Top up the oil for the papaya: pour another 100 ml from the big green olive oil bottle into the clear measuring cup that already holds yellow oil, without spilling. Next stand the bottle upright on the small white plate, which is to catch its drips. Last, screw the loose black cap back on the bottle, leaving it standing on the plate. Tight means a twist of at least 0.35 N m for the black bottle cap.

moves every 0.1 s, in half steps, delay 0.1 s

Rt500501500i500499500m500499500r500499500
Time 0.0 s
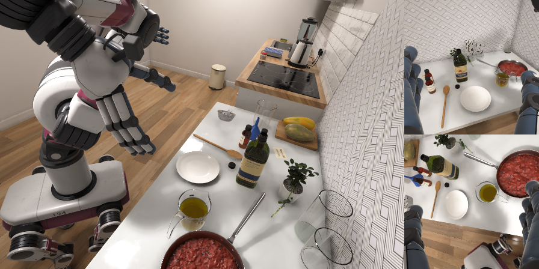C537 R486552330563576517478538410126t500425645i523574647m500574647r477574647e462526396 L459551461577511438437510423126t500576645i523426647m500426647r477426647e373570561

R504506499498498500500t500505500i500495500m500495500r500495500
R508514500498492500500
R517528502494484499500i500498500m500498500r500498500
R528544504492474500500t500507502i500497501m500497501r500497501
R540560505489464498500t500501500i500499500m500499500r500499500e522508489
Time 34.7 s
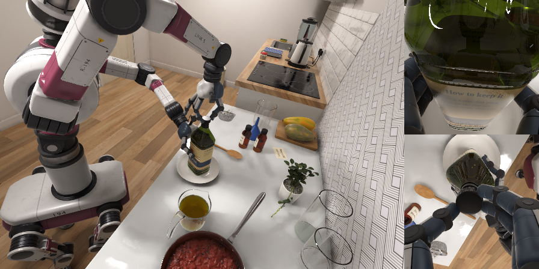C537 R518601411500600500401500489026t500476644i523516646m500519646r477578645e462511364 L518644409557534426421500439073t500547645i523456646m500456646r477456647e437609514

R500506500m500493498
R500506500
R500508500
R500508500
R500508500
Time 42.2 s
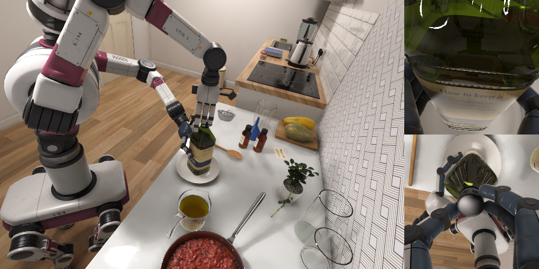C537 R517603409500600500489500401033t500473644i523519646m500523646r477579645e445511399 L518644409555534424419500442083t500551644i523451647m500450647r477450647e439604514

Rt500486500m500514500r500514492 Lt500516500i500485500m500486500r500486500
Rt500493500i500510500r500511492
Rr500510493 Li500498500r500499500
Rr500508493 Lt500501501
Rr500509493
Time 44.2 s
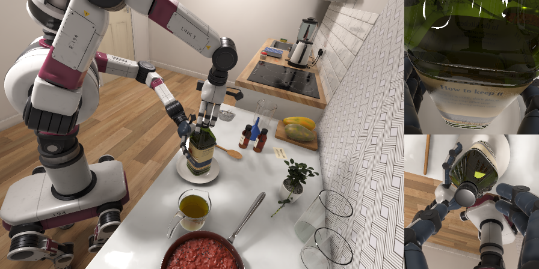C537 R519595404492598520488519402062t500459644i523539646m500539646r477602629e450508387 L517643410556534425420500440114t500566645i523435647m500435647r477435647e438606516

R525466441534500514500e543506403 L461474552
R523472443530500513500 L452470565
R519476452525500510500 L447468572
R514482466518500508500 L449470570
R509488477512500505500 L453472563
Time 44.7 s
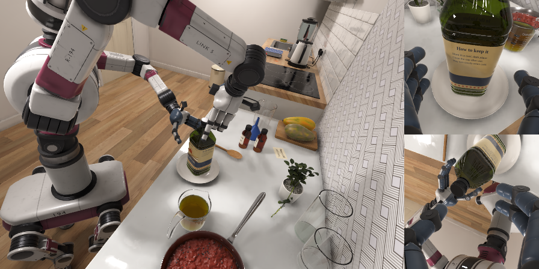C537 R524587390481587545484543411062t500459644i523539646m500539646r477602629e459510365 L506636426557534425420500440114t500566645i523435647m500435647r477435647e427603531

R504496489507500502500 L464478548
L476484530
R502500500 L489492515
R502500500
hold
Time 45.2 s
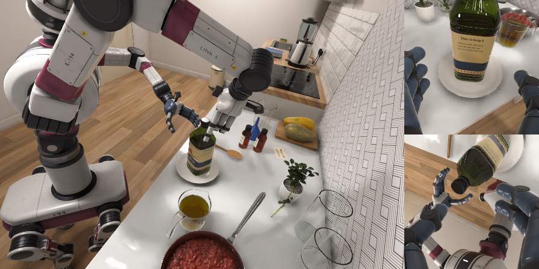C537 R525585388480585549484546413062t500459644i523539646m500539646r477602629e462511360 L499632436556534425420500440114t500566645i523435647m500434647r477435647e419597541

hold
hold
hold
hold
hold
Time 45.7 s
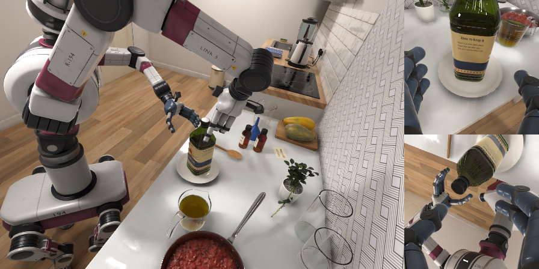C537 R525585388480585549484546413062t500459644i523539646m500539646r477602629e462511360 L499632436556534425420500440114t500566645i523435647m500435647r477435647e419596541

hold
hold
hold
hold
hold
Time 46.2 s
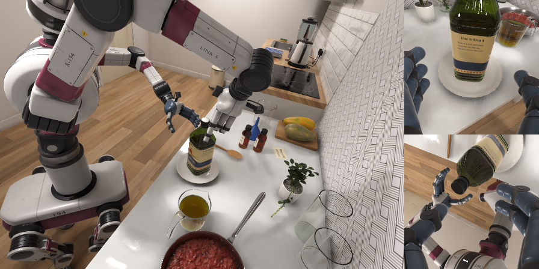C537 R525585388480585549484546413062t500459644i523539646m500539646r477602629e462511360 L499632436556534425420500440114t500566645i523435647m500435647r477435647e419596541

hold
hold
hold
hold
hold
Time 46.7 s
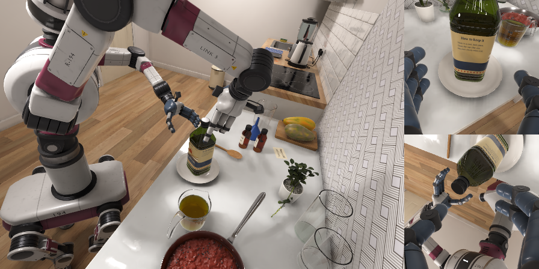C537 R525585388480585549484546413062t500459644i523539646m500539646r477602629e462511360 L499632436556534425420500440114t500566645i523435647m500435647r477435647e419596541

done
